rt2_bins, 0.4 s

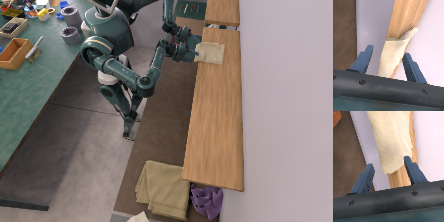R 539 -13 1155, 87 21 -44, 45 0 89, 60. L 537 105 1153, 88 -14 -45, 45 0 89, 60. Base. Camera 531 -892 1929, -9 52 -85, 98 18 0

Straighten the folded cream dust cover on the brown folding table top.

0 143 128 124 127 126 128 116 142 128 125 128 126 128 116 128 128 128
